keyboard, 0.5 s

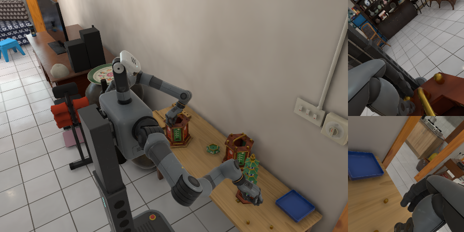R 326 1158 859, 5 100 -1, 89 -5 -46, 31, tips 17 23 123, 26 70 125, 6 71 124, -13 40 67. L -67 1156 1485, -3 100 -2, 85 4 52, 8, tips 16 -33 123, 24 -57 125, 6 -57 124, -14 -43 56. Base. Camera 1345, -3 59 80, 100 4 0

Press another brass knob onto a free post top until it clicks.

R> a2 f41 s7 x8 thumb 0 3 -1 index -1 -2 0 middle 0 -2 0 L> r37 w3 q1 z18 thumb 0 10 1 index 1 -13 1 middle 0 -11 1 ring 0 1 4
